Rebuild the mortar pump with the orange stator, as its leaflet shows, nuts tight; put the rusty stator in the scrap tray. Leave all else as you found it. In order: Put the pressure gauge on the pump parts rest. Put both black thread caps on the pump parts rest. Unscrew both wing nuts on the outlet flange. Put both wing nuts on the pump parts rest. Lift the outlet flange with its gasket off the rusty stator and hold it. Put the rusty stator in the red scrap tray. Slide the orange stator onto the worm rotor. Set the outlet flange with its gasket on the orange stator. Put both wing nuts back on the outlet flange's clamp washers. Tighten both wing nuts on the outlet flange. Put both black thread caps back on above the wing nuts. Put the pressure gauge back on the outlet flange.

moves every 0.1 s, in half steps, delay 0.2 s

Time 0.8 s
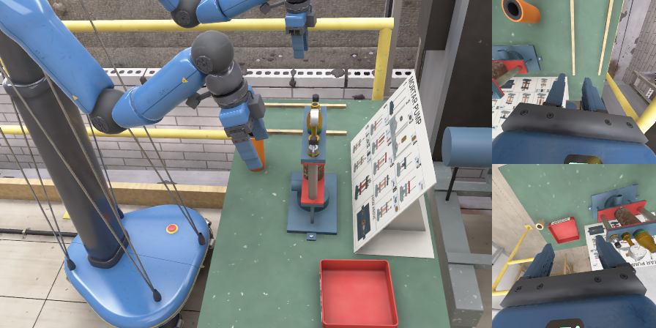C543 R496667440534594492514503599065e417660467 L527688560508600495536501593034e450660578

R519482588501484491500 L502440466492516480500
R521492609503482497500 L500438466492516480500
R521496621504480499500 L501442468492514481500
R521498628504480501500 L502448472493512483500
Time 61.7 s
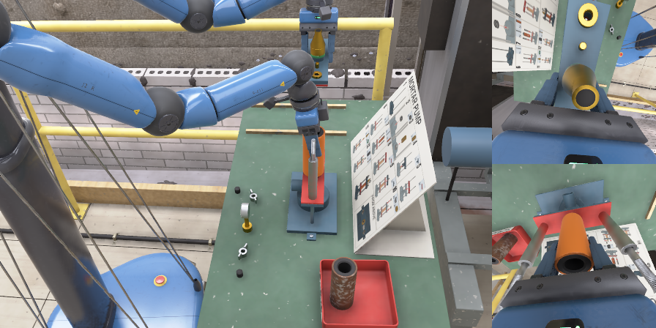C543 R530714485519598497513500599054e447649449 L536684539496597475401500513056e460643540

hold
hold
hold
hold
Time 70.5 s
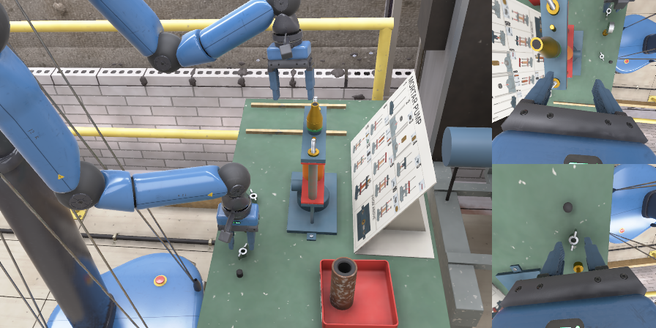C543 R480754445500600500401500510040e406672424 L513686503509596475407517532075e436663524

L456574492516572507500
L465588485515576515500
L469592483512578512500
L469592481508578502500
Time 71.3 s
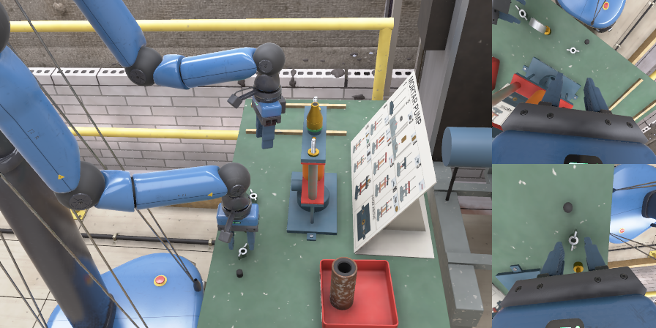C543 R480754445500600500401500510040e406672424 L496722498491599492489507599040e424668521

L477592481502578488500
L477590481502576488500
L479578483502568490500
L481566485502556492500
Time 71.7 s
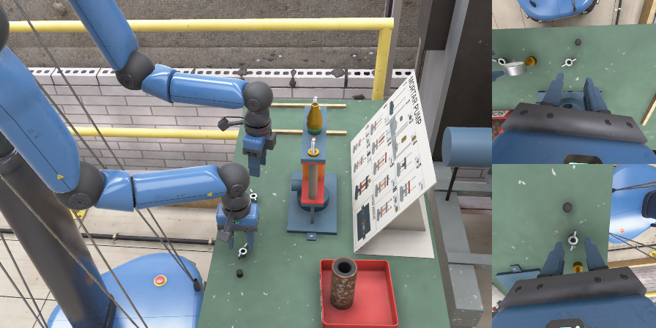C543 R480754445500600500401500510040e406672424 L491742494496600498547504588040e418670520

L488546490500540494500
L492528492500526496500
L496514496500512498500
hold
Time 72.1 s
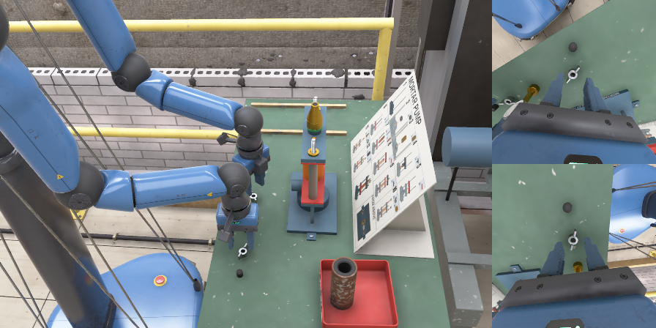C543 R480754445500600500401500510040e406672424 L487754492500600500574500567040e417670519

hold
hold
R500518498500496500500 L498516500500502500500
R500534496500492500500 L496534500
R500536498 L498536500500502500500
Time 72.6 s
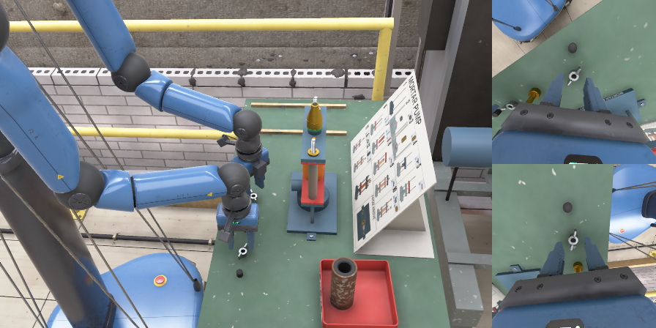C543 R480754445500600500400500510040e406672424 L487754492500600500574500567040e417670519

R500528500 L500528500
R500514500 L500514500
L500504500
R498500500
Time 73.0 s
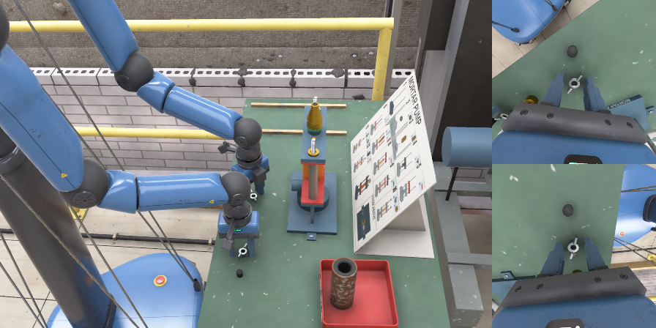C543 R480761444500600500400500507040e409672425 L487762492499600500575500566040e420669518

R498500500500500498470 L500498500500500500470
hold
hold
hold
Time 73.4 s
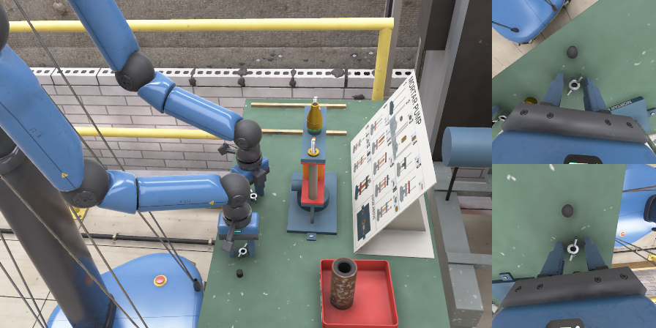C543 R479761444500600500400500507040e408672425 L487761492500600500575500566040e420669518

hold
hold
hold
hold
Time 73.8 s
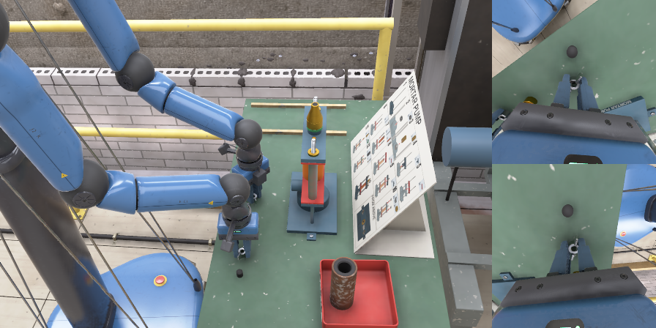C543 R480761444500600500400500507019e408672425 L487761492500600500575500566019e420669518

hold
hold
hold
R502500500
R504500500 L500502500
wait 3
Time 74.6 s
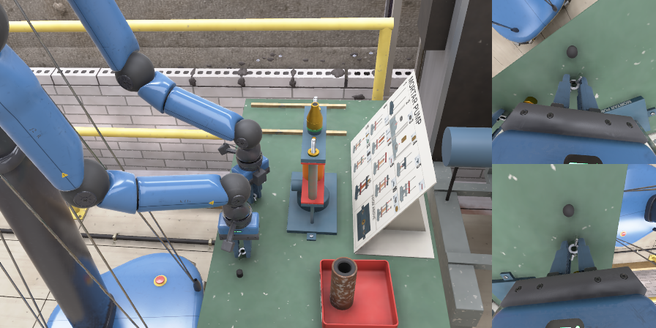C543 R480761444500600500400500507019e409672425 L487761492500600500575500566019e420669518

R500492500 L500494500
R500482502 L500484502
R502466502500498500500 L504466504500498500500
R506450504500494502500 L506452506500496500500
R512434508500486502500 L510436510500492500500
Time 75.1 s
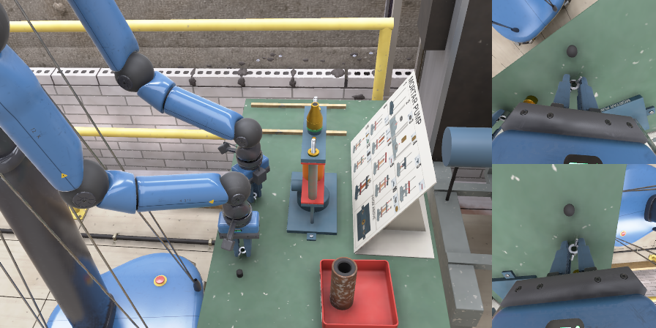C543 R480759444501600500400501506019e407672424 L487759492500600500575500566019e418669519

R520420511500478500500 L519422515500486500500
R526404513500474500500 L525406521500482500500
R531390515500470500500 L529394523500480502500
R533378517500466500500 L531384525500480502500
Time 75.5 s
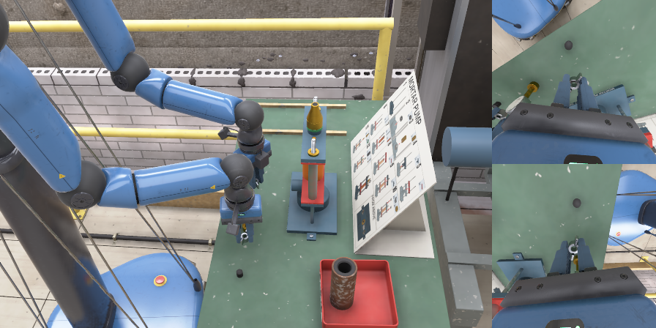C543 R484740446501600500400501491019e408672425 L491741495500600499568500573019e416670521

R535372519500466502500 L533378527502478500500
R535372519500466502500 L535376527502478500500
R535376519500466498500 L533378527500478500500
R535386517504468488500 L533386523498480492500
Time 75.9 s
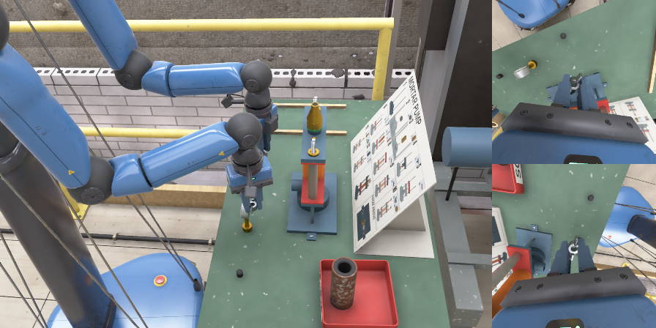C543 R491716450500600500405501470019e416670428 L497718500501600500557500582019e422669521

R537398517505470478500 L535396521495482484500
R539414519505472476500 L535412517495480480500
R543430520501472480500 L538426513495480480500
R551450522500474488500 L546446508495484486500
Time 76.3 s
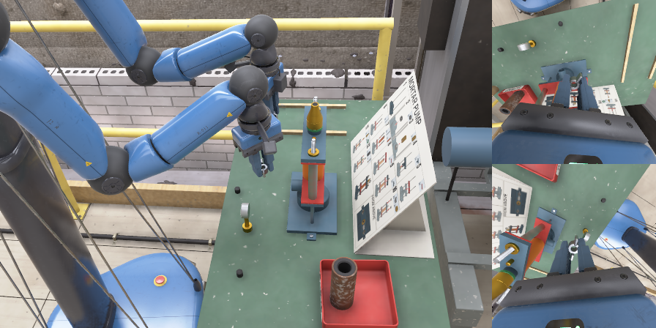C543 R499692454512599504415512448019e423667430 L505694505509600498544498590019e428666521

R561466524498478496500 L558460504498486494500
R569486527494480508500 L566478500500488504500
R571500527493480516500 L568492495500488512500
R563504526491482520500 L562502494501488518500
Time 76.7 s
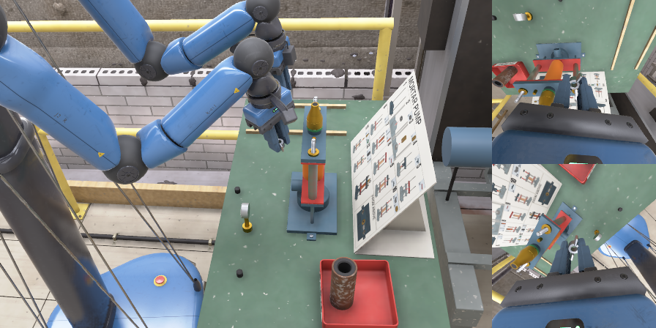C543 R510682459517598506428516433019e436661435 L516683506517599497532497595019e438661520

R551504520493484520500 L552504494503490520500
R537502515494488512500 L538502495503494516500
R524500509498494504500 L524500495500496510500
R510500506 L510498498
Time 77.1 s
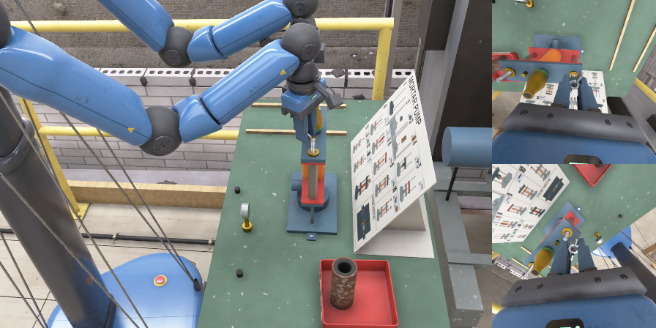C543 R524684464501600501436501423019e451649440 L529684505503600499525500597019e454650518

hold
hold
R498498500500498500500
hold
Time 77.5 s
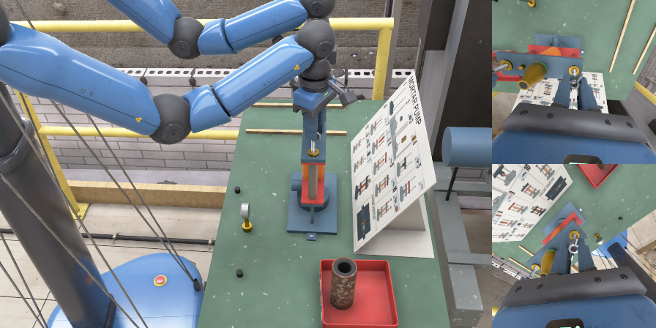C543 R526684465501600500437501422019e453648440 L531684505500600499523501597019e456648518

hold
hold
R498504500500502500500 L498504500
R498508500 L498508500
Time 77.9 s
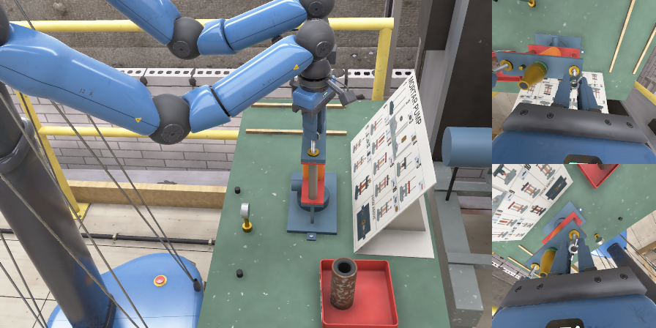C543 R526684465500600500438501422019e453648440 L531684505500600499524501597019e456648518

R498510498 L498510500
R500510498 L498508500500502500500
R500510500 L500508500
R500508500 L500508500
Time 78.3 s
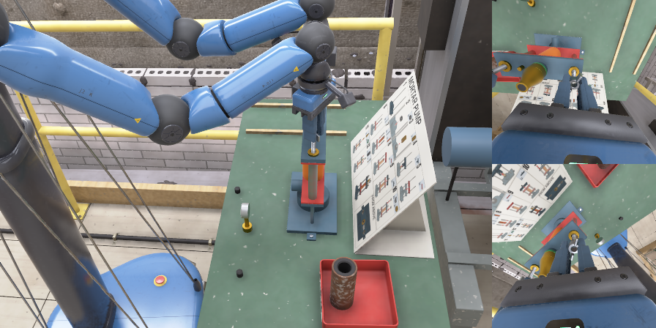C543 R526686465500600500437500422019e452648440 L531686505500600499524501597019e455649518

R500506500 L500508500
R498508500 L498508500
R498510500 L498510500
R500510500 L500510500
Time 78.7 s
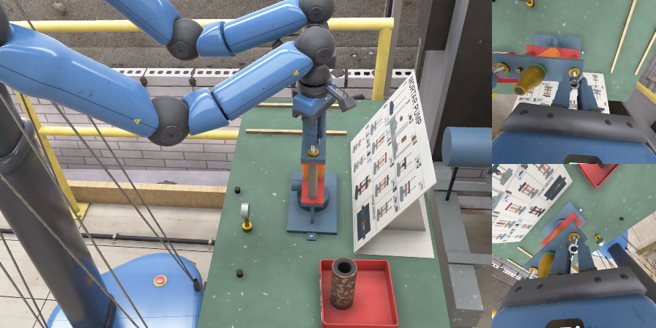C543 R526688465500600500437501422019e452648440 L531688505500600499524501597019e455649518

R500510500 L500510500
R500510500 L500510500
R498510500 L498510500
R498510500 L498510500
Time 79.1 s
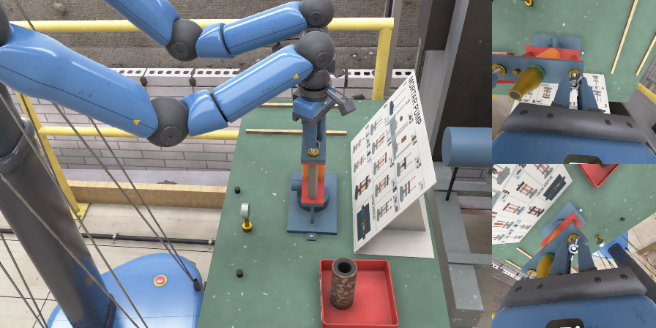C543 R526690465500600500437500422019e451649440 L531690505500600499524501597019e454650518

R500510500 L500512500
R500510500 L500510500
R500508500 L500508500
R498508500500502500500 L500508500
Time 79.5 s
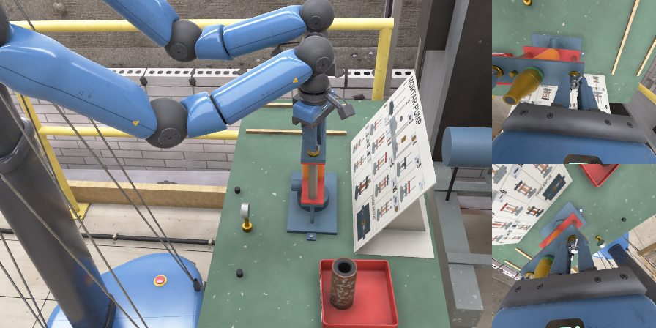C543 R526693465500600500437500422019e451649440 L531693505500600499524501597019e454650518

R498506500500530500500 L500506500500530500500
R498502500500576500500 L500502500502576500500
R498502500500606500500 L500502502500604500500
R498502500500612500535 L500502502500612500535
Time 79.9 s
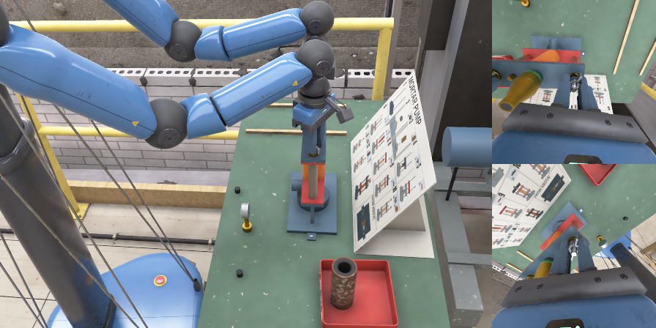C543 R526694465501600500419501442019e451650440 L531694505500600500549500587019e454650518

R498502500500584500500 L500502502500584500500
R498500500500538500500 L500500500500538500500
hold
hold
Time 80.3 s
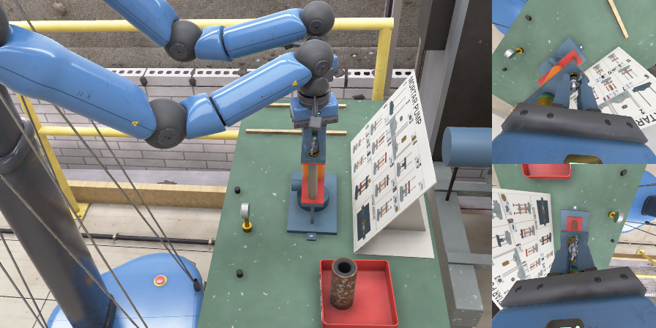C543 R525694465501600500400501497028e451650440 L531694505499600500589501546019e454650518

hold
hold
hold
hold
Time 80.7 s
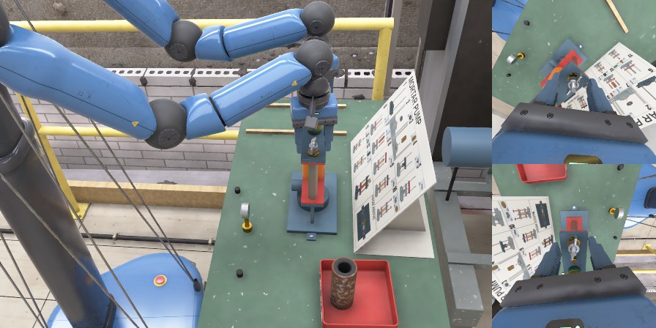C543 R526694465501600500400501497054e451650440 L531694505500600500589501545054e454650518

hold
R499500478500486502500 L491500522500484500500
R496500456500470502500 L486500543500470500500
R480500451500464500500 L496500552500464498500
R463500461500466500500 L514500550500466500500
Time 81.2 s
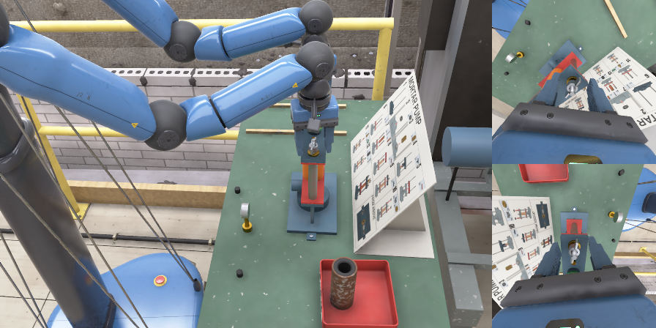C543 R525694460500600500401500486054e450651438 L529694509500600500584501555054e452652520

R455500482500480500500 L529498535500480500500
R454500504 L545498516
R457500530 L552500492
R466500549 L553498472
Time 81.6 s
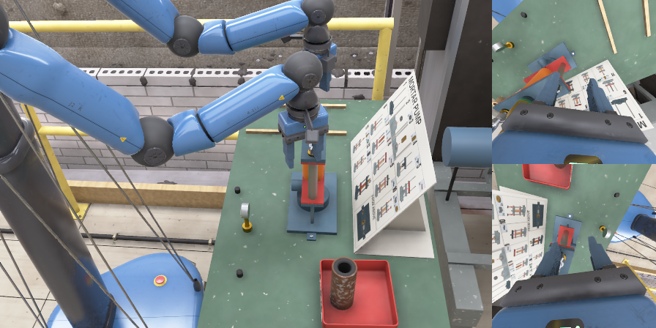C543 R515694456501600500404501471054e442657435 L537694517500600500574500567054e457648523

R484500559 L540498454
R502500560 L522498445
R524498545 L496498450
R537498525 L477498461
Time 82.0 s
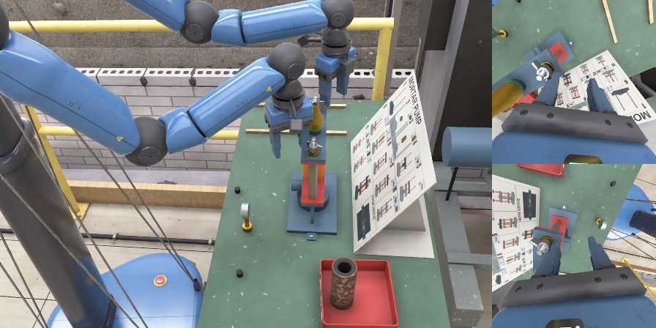C543 R513694467500600500404500471053e441657439 L544694508500600500574500567054e465639519

R544498498 L459500481
R545498474 L446500502
R534498453 L445502526
R518498439 L454502546
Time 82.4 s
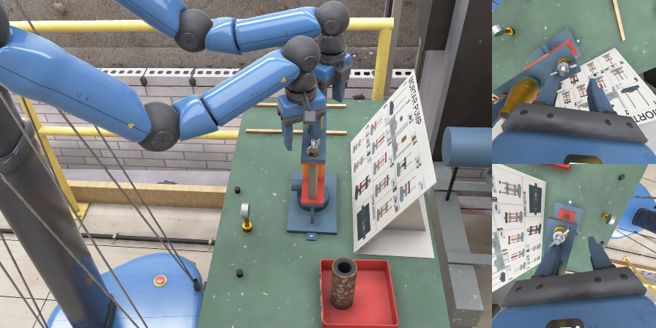C543 R522694468499600500404499471053e448651441 L536694504501600500574500567053e458646517

R498498440 L474500555
R478500451 L496498552
R461500473 L519500539
R454500498 L539500523
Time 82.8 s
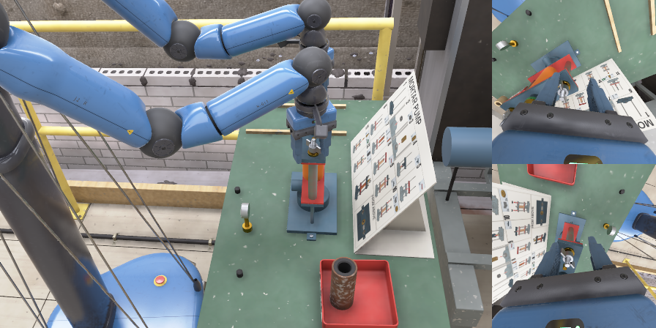C543 R522694456500600500404500471054e447654435 L531694514500600499574500567054e453652522

R455500526 L552498498
R464500547 L553498476
R480500559 L542498456
R498500560 L526498447
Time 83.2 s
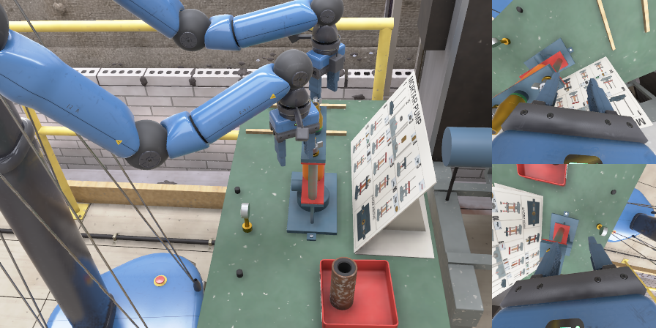C543 R513694460501600500404501471054e440658436 L540694515500600500574501567054e461643522

R520500547 L502498448
R535498531 L480500457
R544498504 L461500477
R545498478 L448500498
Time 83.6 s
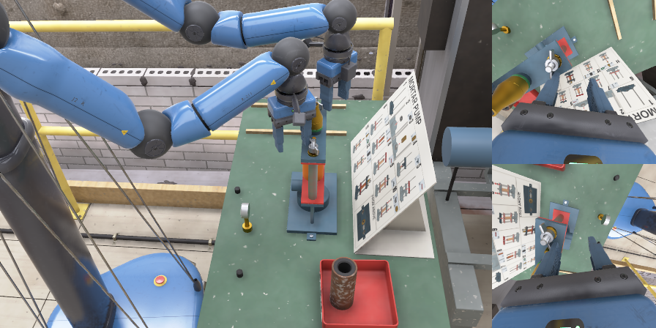C543 R516694470500600500404500471053e444654441 L542694504500600500574500567053e463640517

R536498455 L447500524
R522498443 L452500542
R502498440 L470502553
R480498449 L490500554
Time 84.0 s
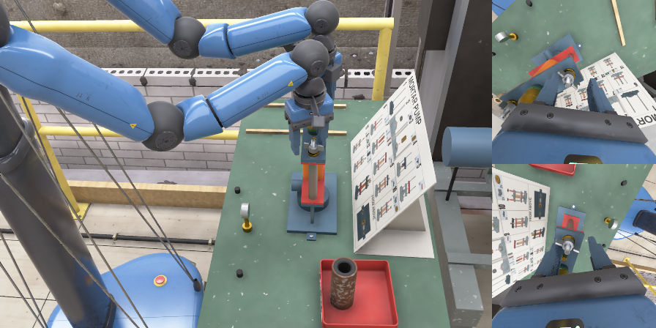C543 R524694461500600500404500471054e449651438 L531694509501600499574500567054e454651520

R463500469 L516498543
R456500492 L535500529
R455502520 L550500504
R462502543 L553498480
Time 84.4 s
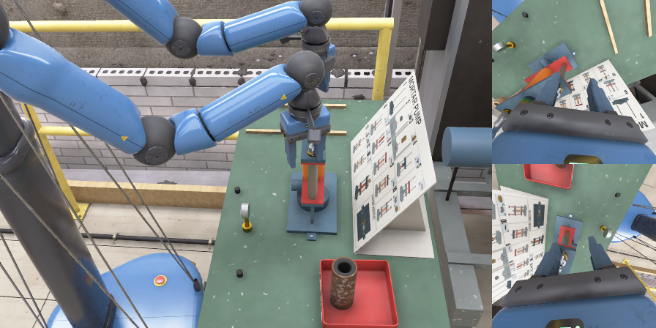C543 R517694455500600500404501471054e443657434 L534694517500600499574501567054e456649523

R476500557 L544498458
R494500562 L532498447
R516500551 L508498448
R533498535 L484498455
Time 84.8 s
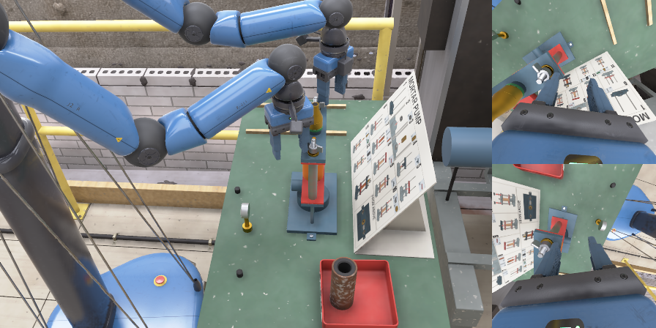C543 R512694466500600500404500471053e440658439 L544694510500600500574500567054e464639519

R542498508 L465500473
R545496484 L450500494
R539498459 L445500520
R526498443 L449500540
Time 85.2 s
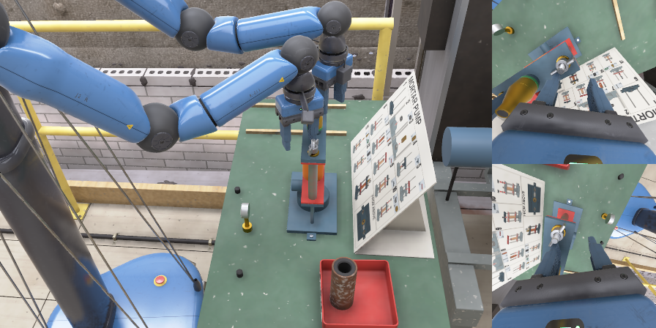C543 R521694469499600500404499471053e448652441 L537694504501600500574500567054e459645517

R506498440 L466502551
R486498446 L486500555
R467500465 L512498546
R456500488 L533500531
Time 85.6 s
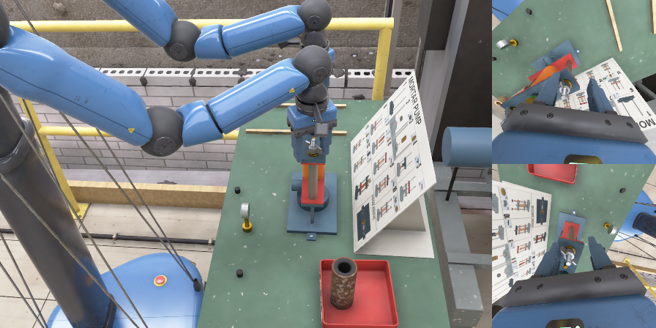C543 R522694456500600500404500471054e447653436 L531694515500600499574500567054e452652522

R453500516 L548500508
R459500538 L554498486
R474502555 L547498462
R490500562 L534498449
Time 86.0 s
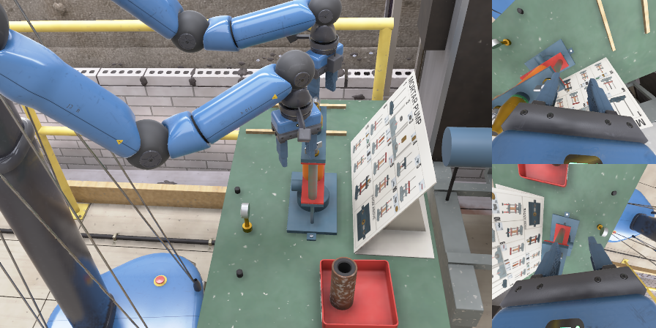C543 R513694459500600500404500471054e440658436 L539695515500600500574501567054e460644522

R512500554 L512498446
R529498539 L488498452
R541498515 L467500469
R546498488 L454500490
